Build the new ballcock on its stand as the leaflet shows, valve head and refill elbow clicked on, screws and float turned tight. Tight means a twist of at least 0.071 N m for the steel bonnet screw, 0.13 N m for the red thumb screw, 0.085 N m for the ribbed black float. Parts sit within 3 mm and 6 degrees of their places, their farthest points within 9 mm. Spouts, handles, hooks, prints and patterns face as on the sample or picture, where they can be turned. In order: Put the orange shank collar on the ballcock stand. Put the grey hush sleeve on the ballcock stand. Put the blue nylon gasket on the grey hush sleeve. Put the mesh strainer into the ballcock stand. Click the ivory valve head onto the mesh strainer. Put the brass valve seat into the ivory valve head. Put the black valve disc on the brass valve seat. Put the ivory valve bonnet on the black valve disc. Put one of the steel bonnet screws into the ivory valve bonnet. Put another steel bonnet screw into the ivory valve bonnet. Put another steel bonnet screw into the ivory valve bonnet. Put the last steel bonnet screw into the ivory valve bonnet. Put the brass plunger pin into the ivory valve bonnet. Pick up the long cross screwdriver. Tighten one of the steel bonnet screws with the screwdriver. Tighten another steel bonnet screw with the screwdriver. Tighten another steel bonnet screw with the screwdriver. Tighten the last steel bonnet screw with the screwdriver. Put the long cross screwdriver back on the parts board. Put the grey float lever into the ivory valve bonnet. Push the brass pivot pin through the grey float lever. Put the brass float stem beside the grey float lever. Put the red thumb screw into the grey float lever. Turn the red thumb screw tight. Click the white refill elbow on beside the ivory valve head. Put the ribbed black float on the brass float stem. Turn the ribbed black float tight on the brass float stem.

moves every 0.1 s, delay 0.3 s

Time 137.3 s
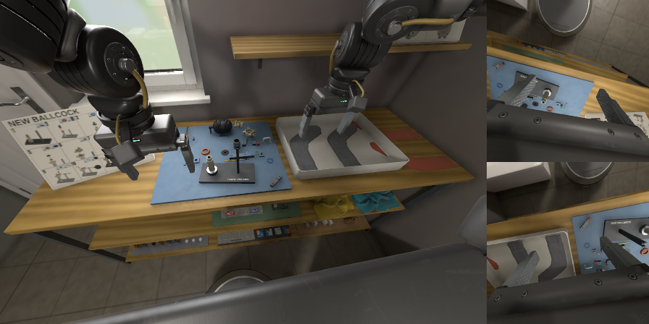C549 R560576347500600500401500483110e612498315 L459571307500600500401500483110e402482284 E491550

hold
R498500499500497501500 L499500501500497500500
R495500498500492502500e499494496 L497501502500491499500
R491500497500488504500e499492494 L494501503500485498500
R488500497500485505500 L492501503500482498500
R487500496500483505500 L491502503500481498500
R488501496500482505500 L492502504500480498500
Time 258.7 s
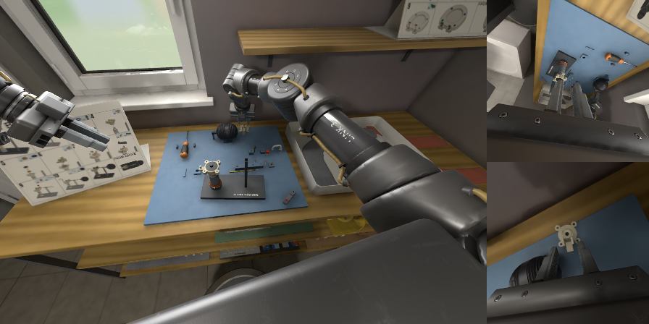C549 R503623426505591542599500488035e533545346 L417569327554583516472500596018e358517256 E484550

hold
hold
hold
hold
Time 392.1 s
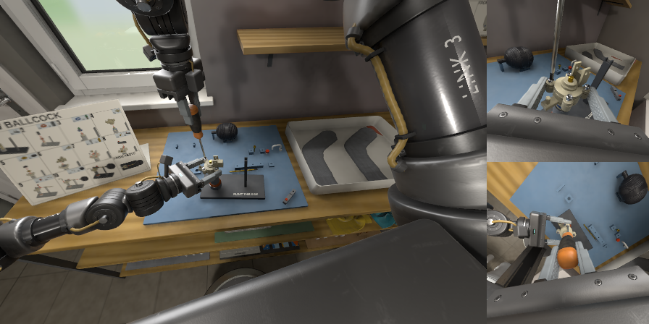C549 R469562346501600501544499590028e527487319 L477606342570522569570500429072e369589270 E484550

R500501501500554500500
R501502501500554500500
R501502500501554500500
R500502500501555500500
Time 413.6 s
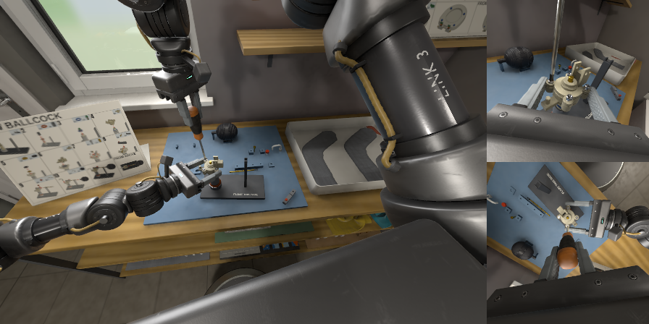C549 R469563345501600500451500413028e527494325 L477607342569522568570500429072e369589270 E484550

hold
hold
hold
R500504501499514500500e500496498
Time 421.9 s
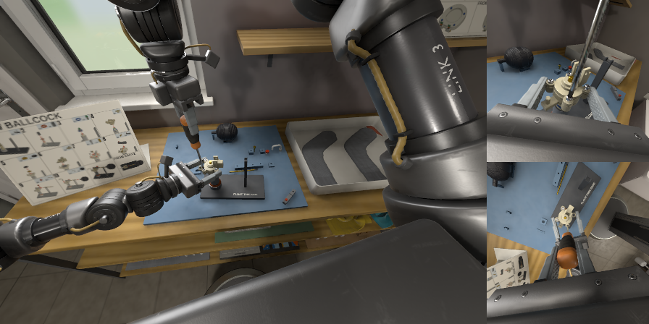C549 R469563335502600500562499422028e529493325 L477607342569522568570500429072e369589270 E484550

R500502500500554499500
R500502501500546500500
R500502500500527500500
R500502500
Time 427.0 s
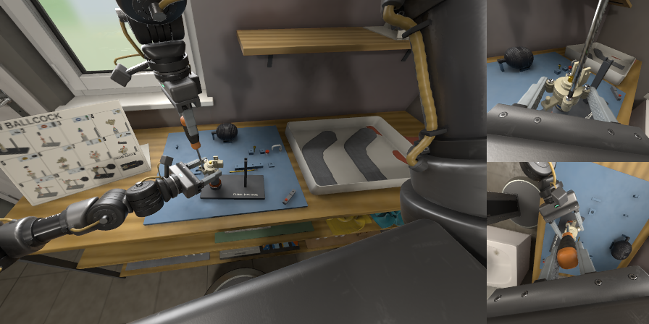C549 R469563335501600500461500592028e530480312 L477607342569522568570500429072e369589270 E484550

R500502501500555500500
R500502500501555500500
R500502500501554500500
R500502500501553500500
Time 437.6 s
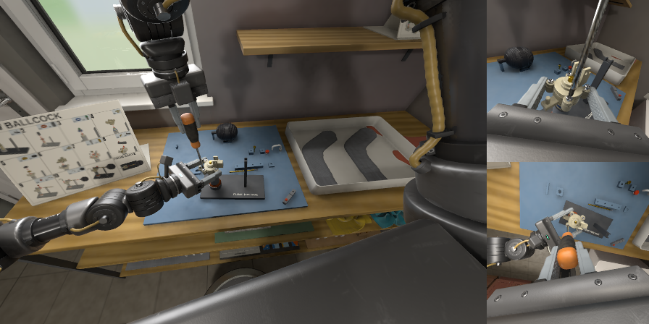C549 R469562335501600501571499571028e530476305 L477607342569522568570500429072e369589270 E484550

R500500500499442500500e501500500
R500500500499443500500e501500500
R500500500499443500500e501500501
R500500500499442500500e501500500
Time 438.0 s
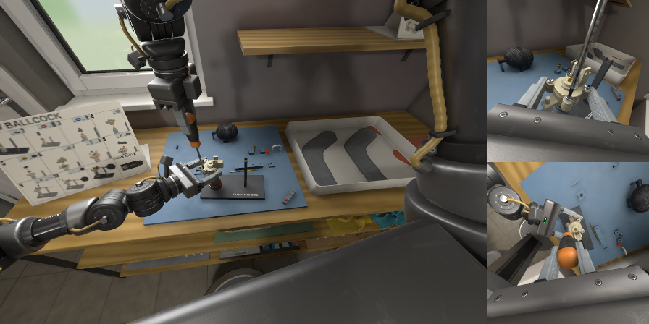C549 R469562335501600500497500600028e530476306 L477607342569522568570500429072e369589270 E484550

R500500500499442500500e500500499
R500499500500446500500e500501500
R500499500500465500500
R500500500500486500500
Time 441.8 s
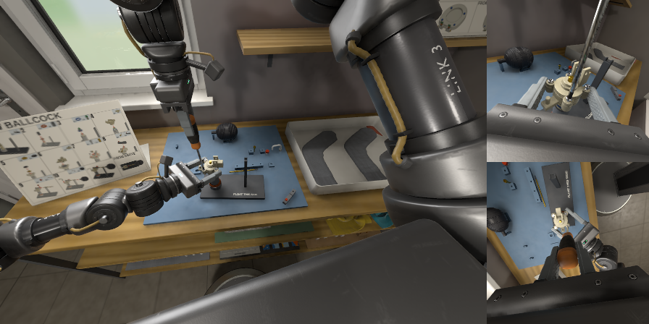C549 R470563335501600500500500400028e530493325 L477607342569522569570500429072e369589270 E484550

R500503500500509500500
hold
hold
R500498500
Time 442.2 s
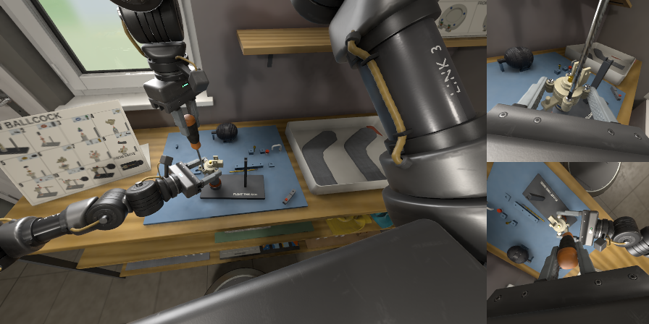C549 R469563335501600500451500413028e530493325 L477607342569522569570500429072e369589270 E484550

R499496500500496500500e499492493
R499496500500477500500e500480482
R500498500500456500500e501479481
R501498500499445500500
R500499501499443500500
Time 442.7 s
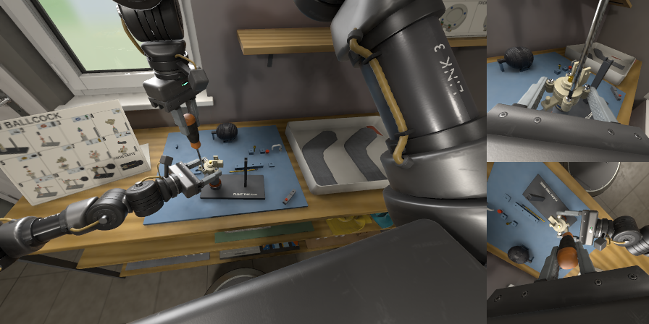C549 R469562335501600500452500412028e530492324 L477607342569522569570500429072e369589270 E484550

R500500501499443500500
R500500500500442500500e500488487
R500500500500443500500
R500500500500443500500
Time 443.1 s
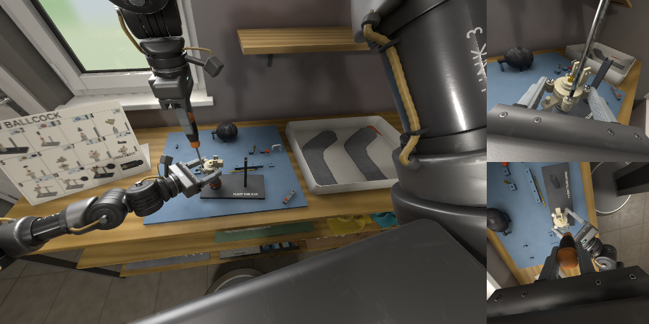C549 R469561335501600500519499402028e530485318 L477606342569522569570500429072e369588270 E484550

R500500500499443500500
R500499501499442500500e500489487
R500499501499443501500
R500500500500442501500
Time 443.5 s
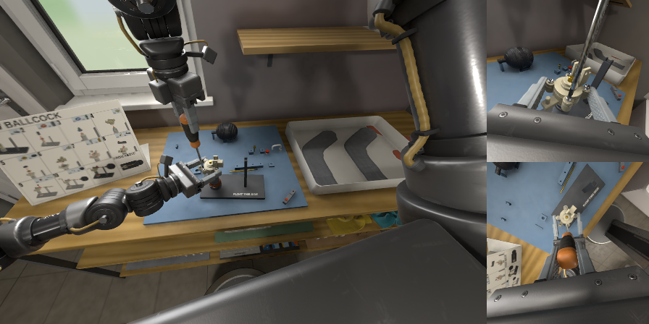C549 R469562335502600500585499447028e530481313 L477606342569522569570500429072e369588271 E484550

R500500500500442500500
R499499500500442500500
R499500500499443500500e499497495
R500500501499443500500e501500501
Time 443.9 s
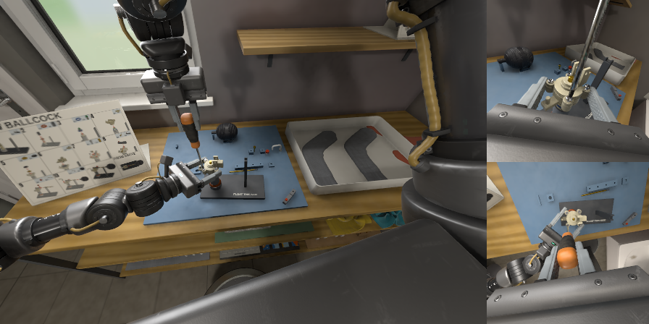C549 R469562335501600500597499526028e530477309 L477607342569522568570500429072e369589270 E484550

R501500501499443500500e501501503
R500500500499443500500
R500500500499443500500e500499498
R500500500500442500500e501501501
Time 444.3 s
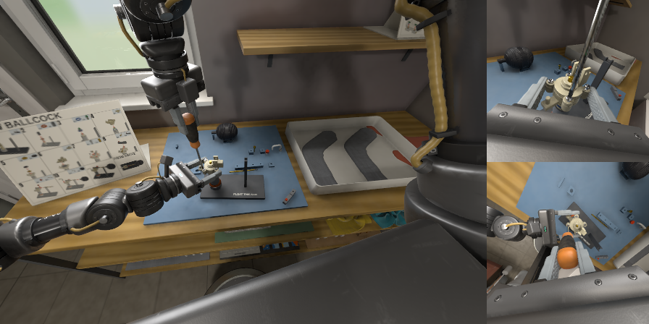C549 R469562335501600500546499589028e530476306 L477607342569522568570500429072e369589270 E484550

R500500500500442501500
R500500500499443500500e500500499
R500499500499442500500e499501501
R499500500499446500500e500503504
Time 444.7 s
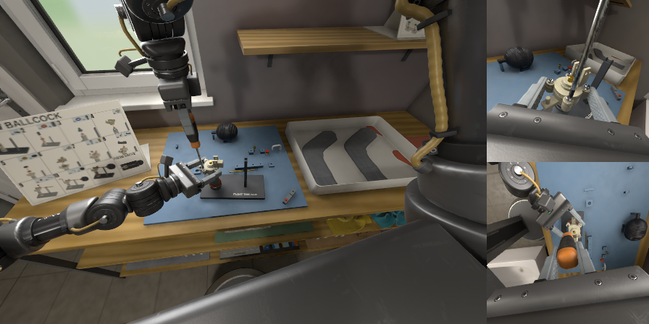C549 R469562335501600500467500594028e530476306 L477607342569522568570500429072e369589271 E484550

R500500501500465500500
hold
R500499500500498500500
hold
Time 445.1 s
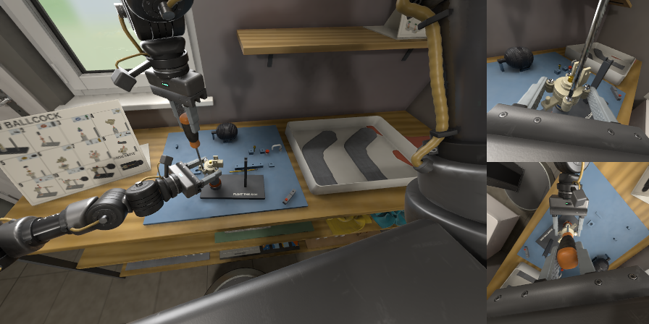C549 R469562335500600499406500535028e530476306 L477606342569522568570500429072e369588270 E484550

R500500500
hold
R501502500
R501503501500503500500
R501504501500508500500
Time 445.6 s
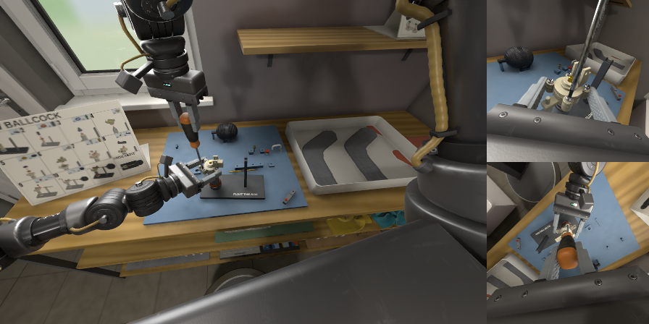C549 R469562335500600500405500531028e530476306 L477606342569522568570500429072e369588270 E484550

R500504500500520500500
R500503500500537500500
R500503500500549500500
R500503500500553500500
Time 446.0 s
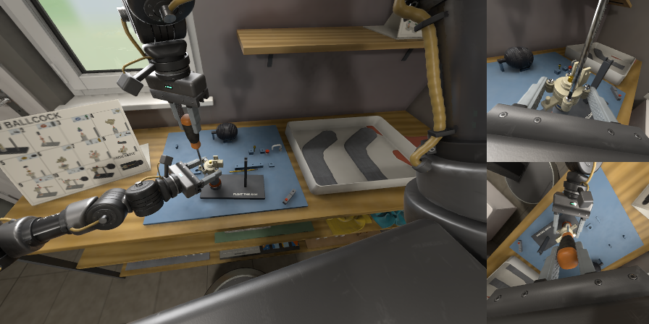C549 R470563335500600500408500538028e530476307 L477606342569522568570500429072e369588270 E484550

R500503500500554500500
R500502500500554500500
R500502501500554500500
R500502501500554500500
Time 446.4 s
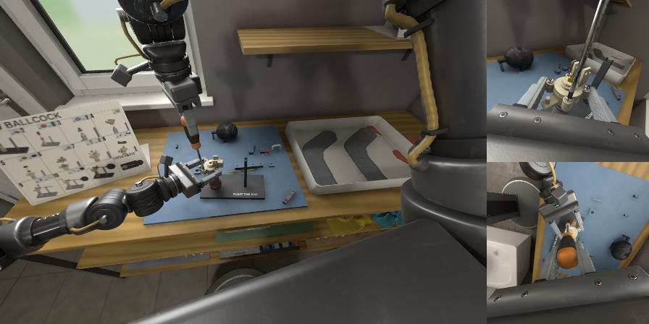C549 R469563335501600500452500588028e531479311 L477607342569522568570500429072e369589270 E484550

R501502500500554500500
R501502500500554500500
R500502500500555500500
R500502500500555500500
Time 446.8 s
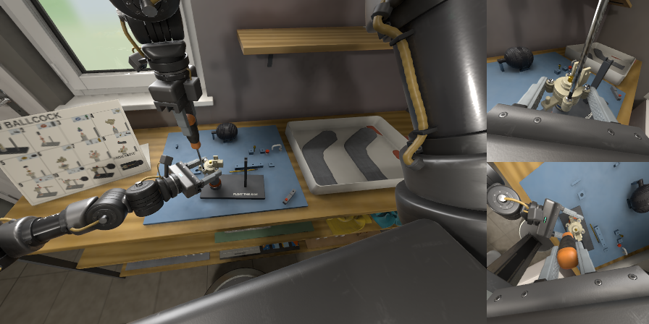C549 R469563335501600500526499597028e531482315 L477606342569522568570500429072e369589270 E484550

R500502500500554500500
R500502500500554500500
R500502500500554500500
R500502500500554500500
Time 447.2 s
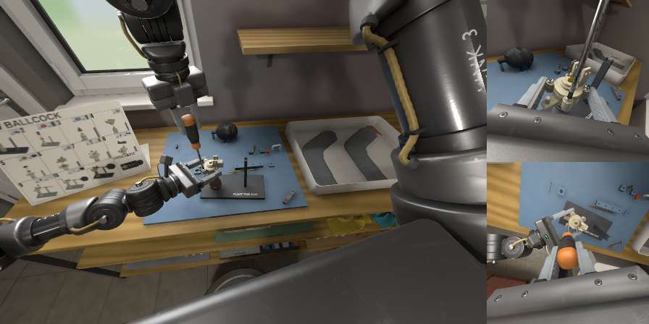C549 R470563335501600501586499552028e531487320 L477606342569522569570500429072e369589270 E484550

R500502500500555500500
R500502500500554500500
R500502500500554500500
R500502500500554500500
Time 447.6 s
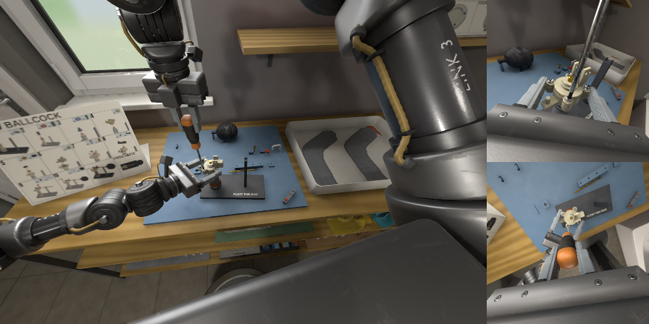C549 R470563335501600500598499478028e530491323 L477606342569522569570500429072e369589270 E484550

R500502500500554500500
R500502500500554500500
R500502500500554500500
R500502500500554500500
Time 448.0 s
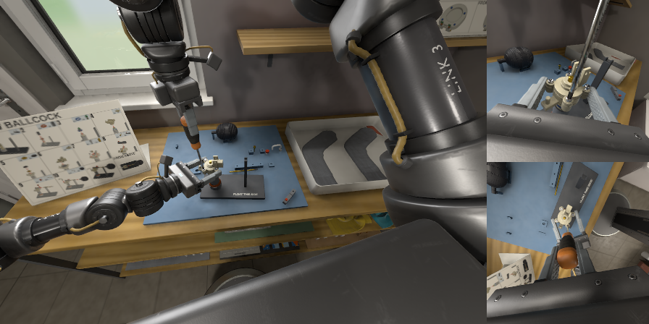C549 R470563335501600500547500412028e530493325 L477606342569522569570500429072e369589270 E484550

R500503500500554500500
R500503500500546500500
R500503500500527500500
hold
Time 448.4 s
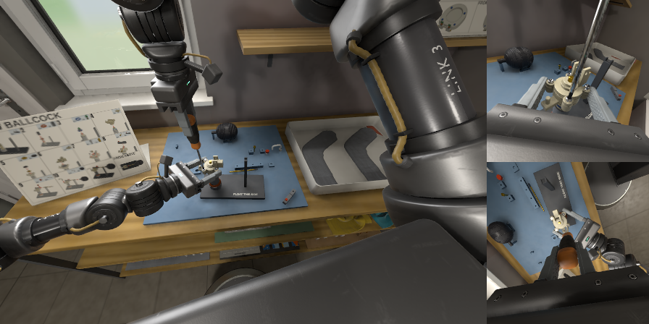C549 R470563335501600500482500402028e530493325 L477606342569522569570500429072e369589270 E484550

hold
R500498501
R499496501499496499500e499492492
R499496500500477500500e500480483
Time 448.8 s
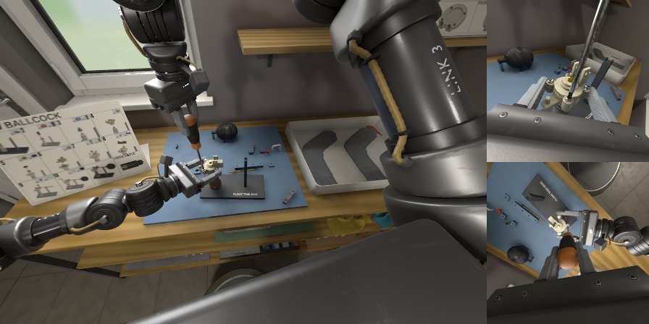C549 R470563335500600500451500413028e530493326 L477607342569522569570500429072e369589270 E484550

R500498499500456500500e502479481
R501499500500445500500
R500499501499443500500
R500500501499443500500
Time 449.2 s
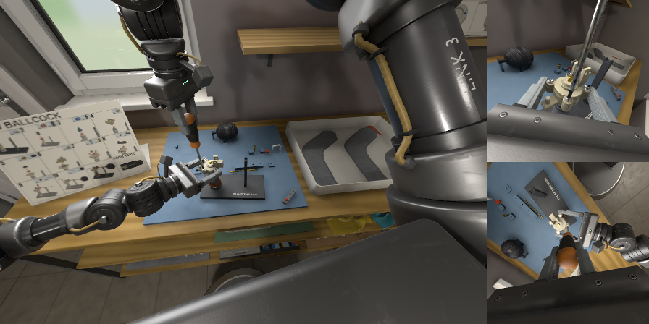C549 R469562335501600500470500405028e530490322 L477606342569522568570500429072e369589270 E484550

R500500500500443500500e501488488
R500500500500442501500
R500499500500443501500
R500499500499443500500
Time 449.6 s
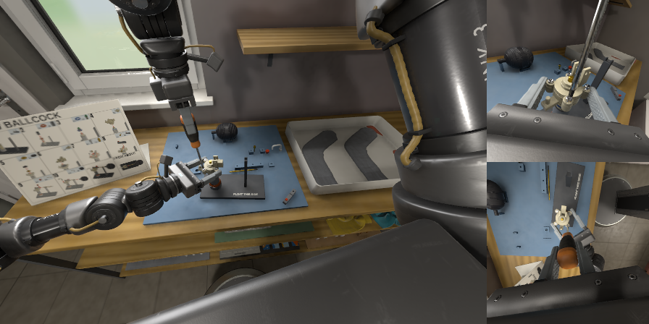C549 R470562335502600500557499418028e530483316 L477606342569522568570500429072e369588270 E484550

R500500500499443500500e498489485
R500500501500443500500
R500500500500443500500
R500499500500442501500
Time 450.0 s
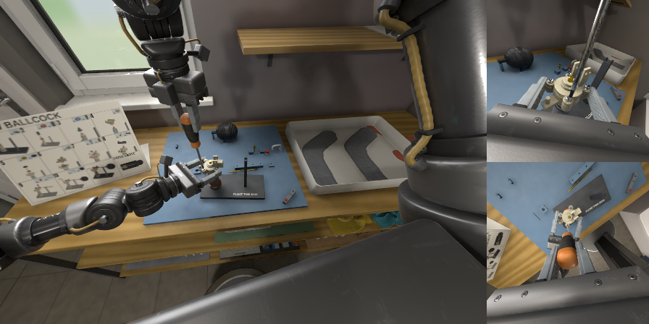C549 R469562335501600500597499476028e531480313 L477606342569522568570500429072e369588270 E484550

R500499500499443501500
R500500501499442500500e499497495
R500500501500443500500e499500500
R500500501500443500500e500500501
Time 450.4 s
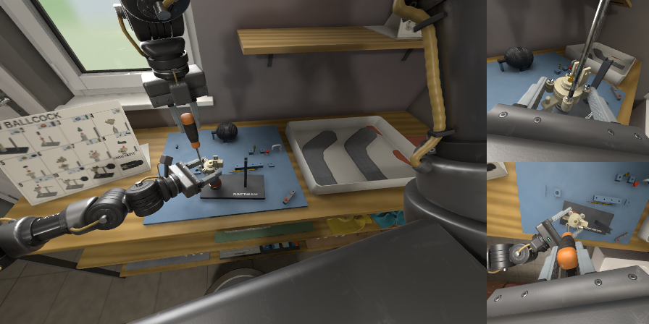C549 R470562335501600500578499563028e530476306 L477606342569522568570500429072e369588270 E484550

R500500500499443500500e501500500
R500500500499442500500e500501501
R500500500499442500500e501501501
R500500500499443500500e500500500
